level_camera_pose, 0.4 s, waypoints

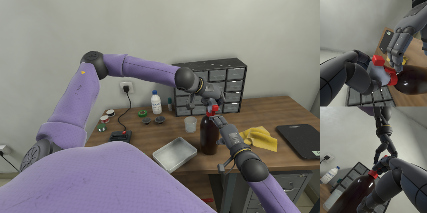R 174 443 510, -17 47 87, -10 -88 46, 83, tips 17 -11 104, 26 90 107, 7 90 107. L 168 361 577, 10 85 51, -99 10 2, 20, tips 17 -24 105, 26 -59 107, 7 -59 107. Camera 626, -6 52 85, 99 11 0
R543611377483547587490412546083t500500500i500500500m500500500 L542590394510585551401510502020t500500500i500500500m500500500

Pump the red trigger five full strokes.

R543611372483548586491412547083i500501500m500502500 L542591393510586550401510503005t505473489i500521491m500512496
